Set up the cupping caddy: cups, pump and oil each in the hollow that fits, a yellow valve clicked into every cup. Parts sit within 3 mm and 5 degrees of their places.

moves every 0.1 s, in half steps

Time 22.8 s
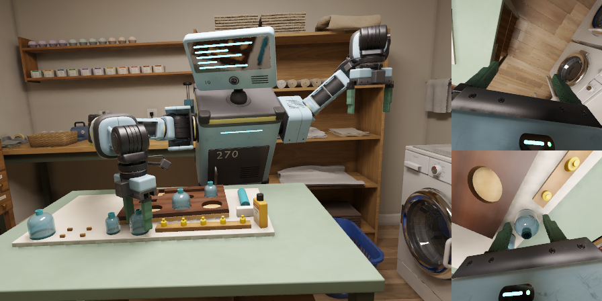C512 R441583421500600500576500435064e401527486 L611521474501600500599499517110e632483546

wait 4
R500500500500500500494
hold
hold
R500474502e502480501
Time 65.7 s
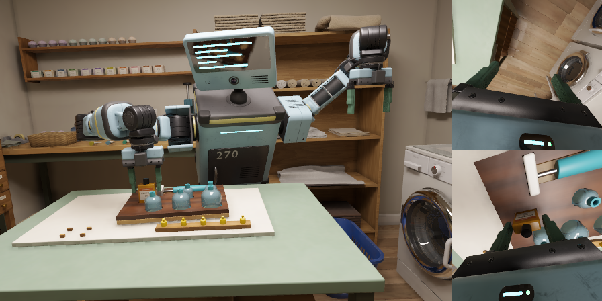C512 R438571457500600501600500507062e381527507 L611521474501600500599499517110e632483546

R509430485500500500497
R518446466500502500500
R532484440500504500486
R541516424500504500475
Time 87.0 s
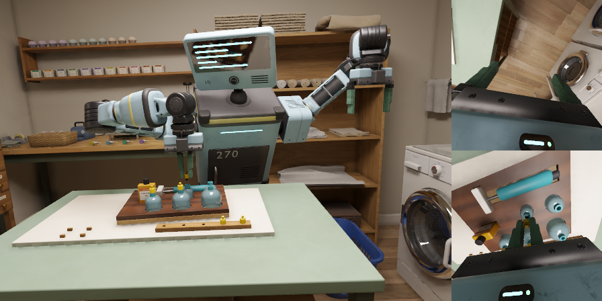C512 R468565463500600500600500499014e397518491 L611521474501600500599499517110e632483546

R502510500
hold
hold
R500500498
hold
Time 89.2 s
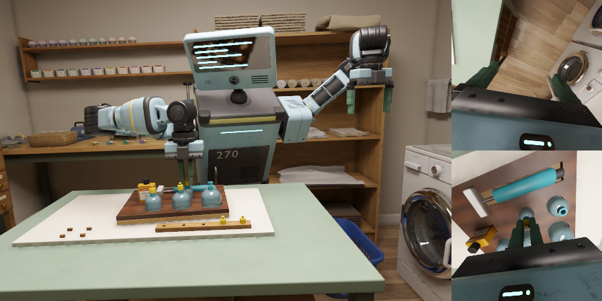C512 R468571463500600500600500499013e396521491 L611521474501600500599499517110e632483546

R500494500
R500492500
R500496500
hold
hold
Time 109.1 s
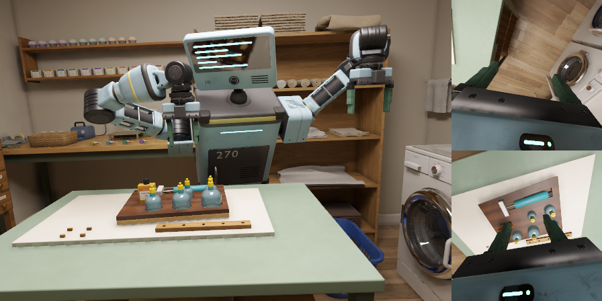C512 R466542476500600500600500499066e395509496 L611521474501600500599499517110e632483546

hold
hold
hold
hold
hold
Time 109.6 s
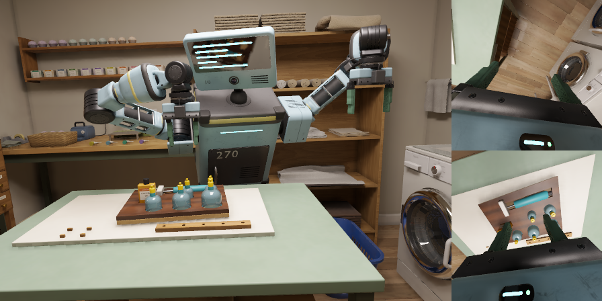C512 R466542476500600500600500499066e395509496 L611521474501600500599499517110e632483546

done
